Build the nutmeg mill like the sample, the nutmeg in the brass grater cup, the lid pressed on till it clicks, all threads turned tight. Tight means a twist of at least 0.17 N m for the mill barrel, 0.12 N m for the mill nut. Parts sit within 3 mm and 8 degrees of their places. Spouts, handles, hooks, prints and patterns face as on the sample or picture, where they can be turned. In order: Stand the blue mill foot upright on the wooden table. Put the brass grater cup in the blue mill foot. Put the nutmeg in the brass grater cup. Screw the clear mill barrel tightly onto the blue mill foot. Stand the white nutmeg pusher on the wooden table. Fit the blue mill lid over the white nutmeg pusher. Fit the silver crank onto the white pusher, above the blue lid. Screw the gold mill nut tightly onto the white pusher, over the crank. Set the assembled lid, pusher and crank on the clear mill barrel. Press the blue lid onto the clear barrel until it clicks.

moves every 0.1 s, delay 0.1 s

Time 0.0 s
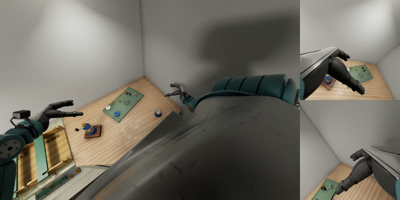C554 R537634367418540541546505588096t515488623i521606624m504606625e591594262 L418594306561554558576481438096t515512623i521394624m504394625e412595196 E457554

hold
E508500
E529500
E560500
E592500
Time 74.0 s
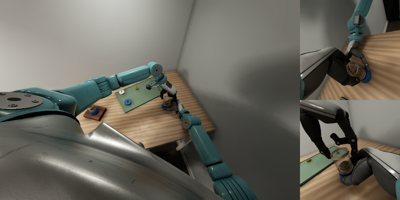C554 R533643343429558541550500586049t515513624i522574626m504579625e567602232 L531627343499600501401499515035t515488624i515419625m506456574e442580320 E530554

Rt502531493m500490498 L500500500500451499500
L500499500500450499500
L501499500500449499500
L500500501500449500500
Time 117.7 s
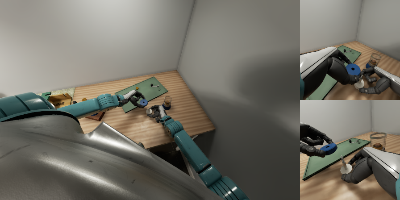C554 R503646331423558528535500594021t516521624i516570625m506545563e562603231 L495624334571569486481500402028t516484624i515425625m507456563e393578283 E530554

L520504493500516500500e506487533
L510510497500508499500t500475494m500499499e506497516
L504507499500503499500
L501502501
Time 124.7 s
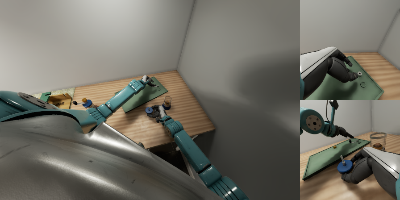C554 R503646331423558528535500594021t516522624i516570625m506545563e562604231 L509634387571565526534500406015t515475624i515432626m506457574e438601294 E530554

L506507502
L512514505
L516517507
L516517506
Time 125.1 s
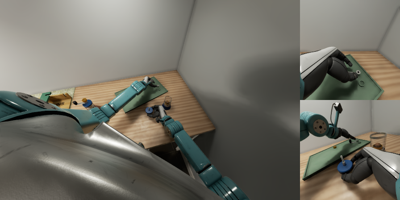C554 R503646331423558528535500594021t516522624i516570625m506545563e562604231 L513639389571565526534500406015t515475624i515432626m506457574e444602295 E530554

L513514505
L509509503
L505508501
L501504500500500500500
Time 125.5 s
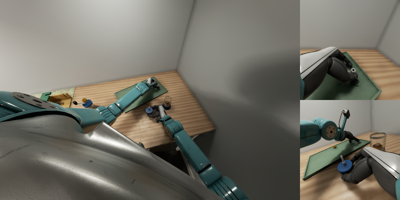C554 R503646331423558528535500594021t516522624i516570626m506545563e562604231 L518643390571565526534500406015t515475624i515432626m506457574e450601296 E530554

hold
Lt500496500i500503500
Lt500494500i500505500
L500501500i500506500
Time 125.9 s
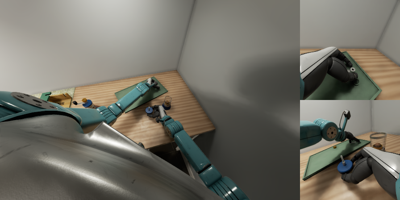C554 R503646331423558528534500594021t516522624i516570626m506545563e562603231 L518643390571565526534500406011t515472624i515434626m506457574e450601296 E530554

Lt500495500i500506500
Lt500496500i501506500
Lt500496500i501506500
Lt500497499i501504499
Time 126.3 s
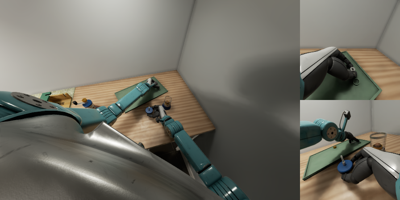C554 R503646331423558528534500594021t516522624i516570626m506545563e562603231 L518643390571565526534500406005t515468625i516439626m506457574e450602296 E530554

Lt501490497i502511496m500500498
Lt502483494i503517493m500500497
Lt502480493i503519492
Lt501487496i501512496m500500497
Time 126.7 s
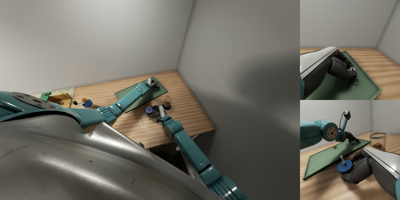C554 R503646331423558528534500594021t516522624i516570626m506545563e562604231 L518643390571565526534500406002t516467624i517441625m506457572e450602296 E530554

Lm500500497
Lm500500497
Lm500500497
hold
Lm500500497
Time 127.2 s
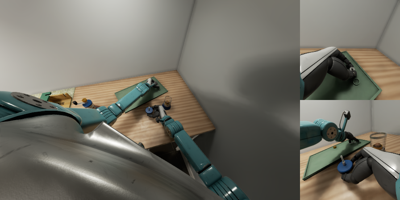C554 R503646331423558528534500594021t516522624i516570626m506545563e562603231 L518643390571565526534500406003t516467624i516441625m507456567e450602296 E530554

hold
Lm500500497
hold
L500499500
L499490497m500499498
L497481492500501500500
L493477479500504500500
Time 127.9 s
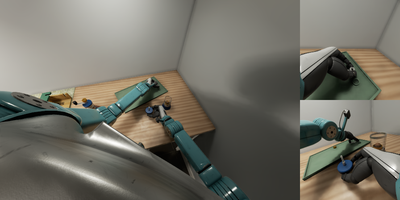C554 R503646331423558528534500594021t516522624i516570626m506545563e562604230 L517640389571565526534500406003t516467624i516441625m507456564e447602295 E530554

L489478466500506500500e462503485
L487482458500508500500t502485495i503514495
L486485455500509500500t502483494i503516494
L486487454500508500500t502482494i503518493
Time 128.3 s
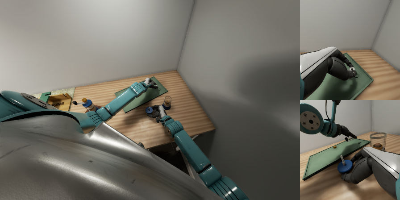C554 R503646331423558528534500594021t516522624i516570626m506545563e562604231 L513632374573566519525501403003t516466624i516441625m507455563e431603287 E530554

L486488454500508500500t502481493i503519492
L486488454499509500500e461489481
L486488455500509500500e461485483
L486489455500508499500
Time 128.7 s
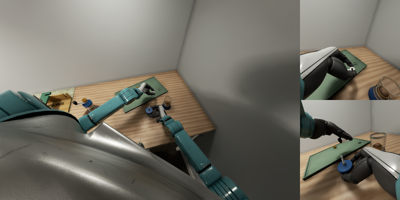C554 R503646331423558528534500594021t516522624i516570626m506545563e562603231 L507626354575566510513500401002t515466624i519441625m507455563e415599277 E530554

L486490457500508499500
L488495462499507500500
L490501469499506500500t505482493
L494507480500504500500
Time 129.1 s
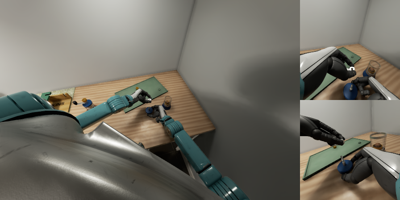C554 R503646331423558528534500594021t516522624i516570626m506545563e562603231 L501623336575566502503500400002t514465624i519441625m507455563e403593268 E530554

L497512490
L499509496500501500500
hold
hold
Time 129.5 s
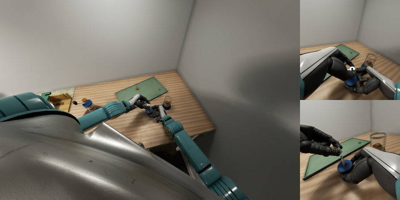C554 R503646331423558528534500594021t516522624i516570626m506545563e562604231 L500626331576565500500500400002t516465624i519441625m507455563e402592266 E530554

hold
L501501500500500503500t505482494i500519492
L503502500500500507500
L504503500500500507500
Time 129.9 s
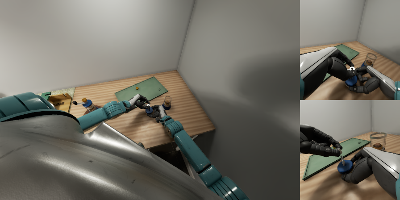C554 R503646331423558528534500594021t516522624i516570626m506545563e562604231 L500627331574568500500500400002t517466624i517441625m507455563e403593267 E530554

L502504500500500504500i503518493
L500505500
L500506500t499481493
L500506500
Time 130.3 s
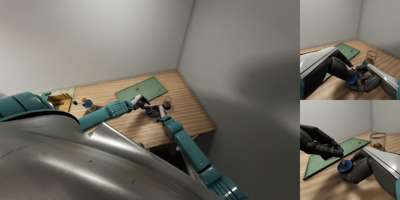C554 R503646331423558528534500594021t516522624i516570626m506545563e562604231 L501629331570571500500501400002t521466624i516442625m507455563e405594267 E530554

R500500500 L500500500
hold
Rt502523494i502476492 Lt497482494
hold
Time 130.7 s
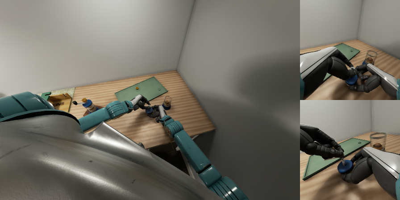C554 R503646331423558528535500594021t516522624i516570626m506545563e562604230 L501629331570571500500501400002t520465624i516441625m507455563e405594267 E530554

hold
hold
L500499500
L499498500
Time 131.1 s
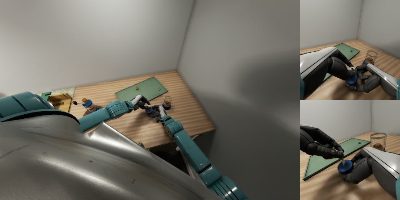C554 R503645331423558528534500594021t516521624i514570625m506545563e562604230 L501628331570571500500500400002t519466624i516441625m507455563e405594267 E530554

hold
hold
hold
L502500501500500502500
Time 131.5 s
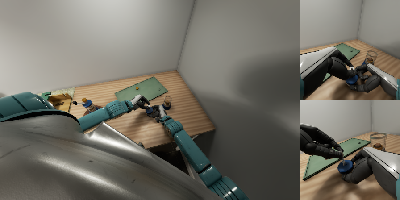C554 R503645331423558528534500594021t516521624i514569625m506545563e562604230 L500628331570572500500500400002t517466624i516441625m507455563e404594267 E530554

L503499502499500506500
L503500501499500506500
L502503500
L500505500500500501500
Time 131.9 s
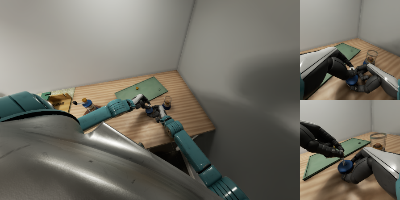C554 R503645331423558528534500594021t516521624i514569625m506545563e562604230 L501628331565576499500499400002t517466624i516441625m507455563e406595269 E530554

L500505500
L500505500
L500505500
Rt500523494i504476492 L500506500
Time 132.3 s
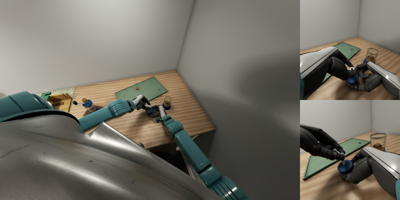C554 R503645331423558528534500594021t516521624i514569625m506545563e562604230 L501631331565576499500499400002t517466624i516441625m507455563e407595269 E530554

L500506500
L500505500
L500505500
L500505500
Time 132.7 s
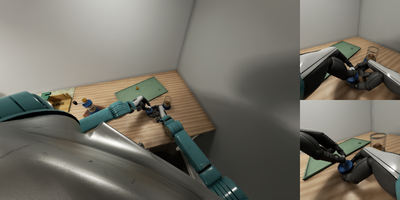C554 R503645331423558528534500594021t515521624i514569625m506545563e562604230 L501633331565576499500500400002t517466624i516441625m507455563e407596268 E530554

L500505500
L500504500
hold
R500500500 L500500500
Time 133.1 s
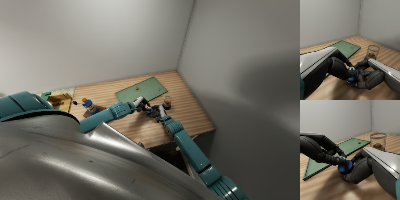C554 R503645331423558528535500594021t515521624i514569625m506545563e562604231 L501634331565576500500500400002t517466624i516441625m507455563e408596268 E530554

hold
hold
hold
Lt500481493
hold
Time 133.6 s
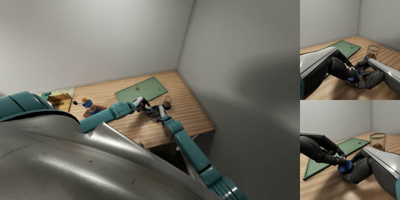C554 R503645331423558528535500594021t515521624i514569625m506545563e562604230 L501634331565576499500500400002t517466624i516441625m507455563e408596268 E530554

Lt500485495i503515495
Lt500494498i501506498
Lt500501500i500499500
L500500501t500501500
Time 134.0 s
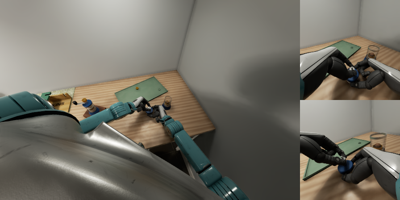C554 R503645331423558528535500594021t515521624i514569625m506545563e562604230 L501634331565576499500500400003t516467624i516441625m507455563e408596268 E530554

Lt500501500i499498500
Lt500502500i499498500
Lt500505500i499495500m500500501
L500500500t500505500i500495500m500500502
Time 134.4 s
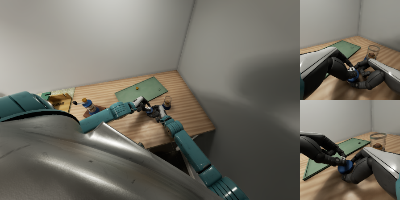C554 R503645331423558528534500594021t515521624i514569625m506545563e562604230 L501634331565576499500499400007t516469624i515438625m507455563e408596268 E530554

Lt499504500m500501507
Lt499501500i500498500m500501505
Lm500502505
Lm500501504
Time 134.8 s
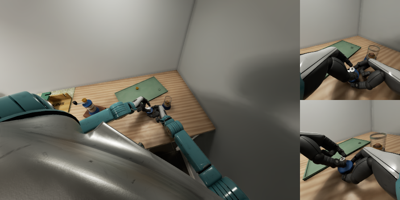C554 R503645331423558528535500594021t515521624i514569625m506545563e562604230 L501634331565576499500499400013t515473624i515434625m507457569e408596268 E530554

hold
hold
L499498500m499499502
L495490501
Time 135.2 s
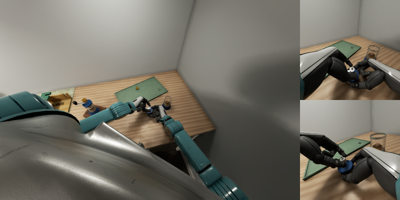C554 R503645331423558528535500594021t515521624i514569625m506545563e562604230 L501634331565576499500499400013t515473624i515433625m507457572e407596268 E530554

L491481505
L487476517500503502500m500499501
L484476530500507505500
L484480540501509506500
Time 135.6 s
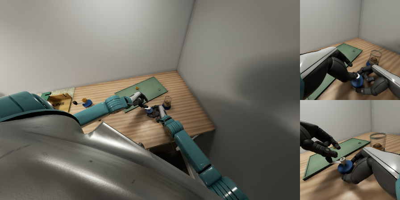C554 R503645331423558528535500594021t515521624i514569625m506545563e562604230 L496625338562578496495499400013t515473624i515433625m506456574e401588278 E530554

L486486544501509506500m500500501
L488490542501508506500
L490492536501507505500
L492494528501506504500
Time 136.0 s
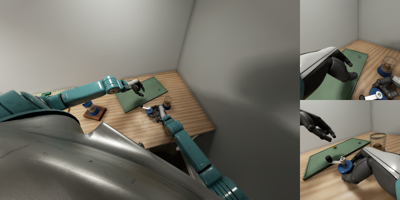C554 R503645331423558528535500594021t515521624i514569625m506545563e562604230 L490620356554583490483500402013t515473624i515433625m506457574e398575296 E530554

L494496521501504503500
L497498511
L499499503
hold
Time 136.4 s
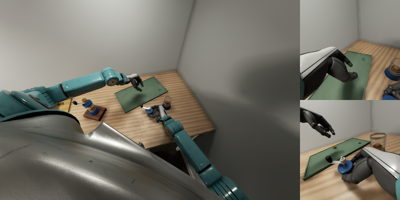C554 R503645331423558528534500594021t515521624i514569625m506545563e562604230 L488619361552585489479500402013t515473624i515433625m506457574e399572300 E530554

L500500500
hold
Lt500503501i500495501m500500503
Lt499514502i500484502m499498518
Lt500528501i502472501m498478541
Lt500534498i506470499m499453547
Lt501527496i506478497m501445532
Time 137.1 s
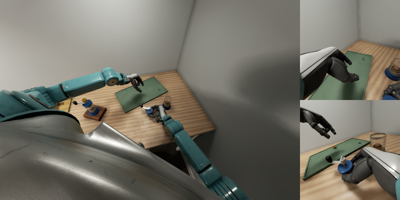C554 R503645331423558528534500594021t515521624i514569625m506545563e562604230 L488619361552585489479500402045t515491627i516412628m505449604e399572300 E530554

Lt500515497i507487497m502460513
Lm502476500
Lm501489499
hold
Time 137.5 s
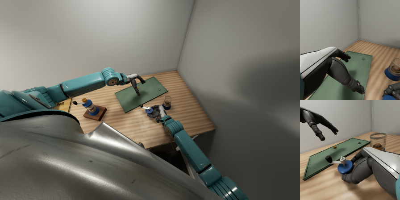C554 R503645331423558528534500594021t515521624i514569625m506545563e562604230 L488619361552585489479500402096t515512623i523397625m506398626e399572300 E530554

L500500501500501501500t500498501i500501500m500502500
L499502509501502507500t500493501i500507500m500509500
L498505520503503514500t500489501i500511500m500512500
L497508529505505520500t500487501m500512500
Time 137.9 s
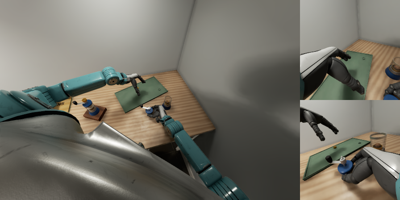C554 R503645331423558528535500594021t515521624i514569625m506545563e562604230 L488620364545588489477500403093t515509624i524402626m507400625e402572303 E530554

L496510533507507524500t500489500i500509499m500512500
L495512532508507525500t500494499i500511500m500512500
L495514528507506523500t500497498i500512500m500512500
L495515519506504516500t500493500i500512500m500512500
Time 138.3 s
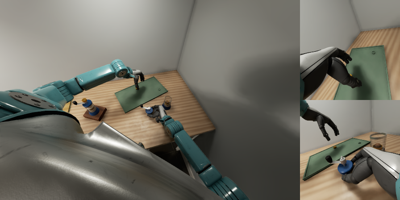C554 R503645331423558528535500594021t515521624i514569625m506545563e562604230 L484625377512599496468500405066t515496625i524415625m507415625e414575312 E530554

L495515510504502508500t500488500i500512500m500512500
L496510504502500503500t500488500i500507500m500507500
Lt500490500i500505500m500505500
L500500500500500500500t500490500i500503500m500503500
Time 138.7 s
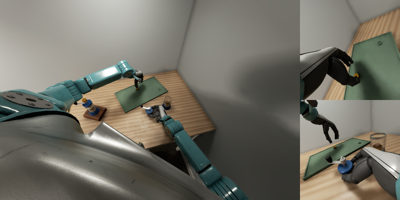C554 R503645331423558528535500594021t515521624i514569625m506545563e562604230 L482630382500600500465500406042t515485624i524427625m506427625e417577313 E530554

Lt500498500i500504500m500503500
Li500502500
L500501500t500497500
L496509501t501492499i500503499m500503499
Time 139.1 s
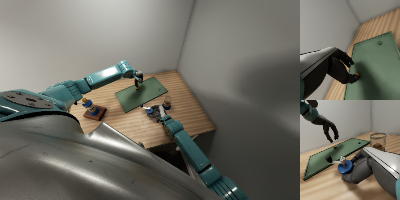C554 R503645331423558528534500594021t515521624i514569625m506545563e562604230 L482630382500600500465500406035t515480625i524431625m506430625e417577313 E530554

L492518503t500498500i500499500m500499500
Rt500524494 L490523503t500499500i500499500m500499500
L491525503
L494521502
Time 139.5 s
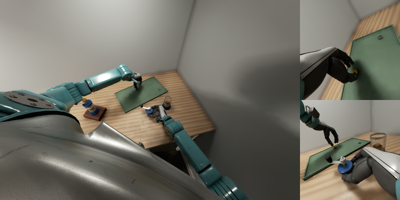C554 R503645331423558528535500594021t514521624i514569625m506545563e562604230 L478639383500600500465500406031t515477624i524430625m506430625e417579311 E530554

L496515501
L498509500
hold
hold
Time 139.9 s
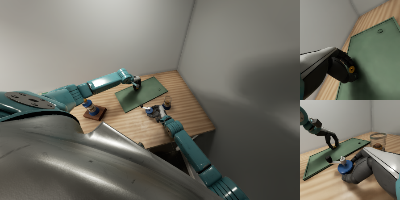C554 R503645331423558528535500594021t514521624i514569625m506545563e562604230 L478643383500600500465500406031t515477624i524430625m506430625e417580310 E530554

Lt500498500i500502500m500502500
Lt500495500i500504500m500505500
Lt500495500i500504500
Lt500495500i500505500m500505500
Lt500496500i500505500m500505500
Lt500496500m500505500
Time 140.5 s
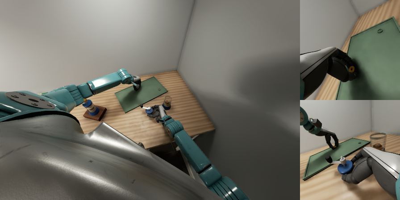C554 R503645331423558528534500594021t514521624i514569625m506545563e562604230 L477643383500600500465500406021t515471624i524435625m506435625e417580310 E530554

Lt500501500i500505500m499500500
Li500505500m500499500
Li500505500
Lt500493498i500501499m500503499
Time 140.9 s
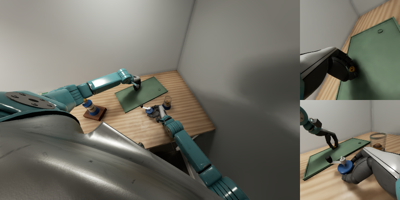C554 R503645331423558528535500594021t514521624i514569625m506545563e562604230 L477643383500600500465500406019t515473625i524440626m506436626e417580310 E530554

Lt501487497i499501499m500506498
Lt501489498m500505499
Lt501490498i499503499m500505499
Lt501490498i499505498m500506498
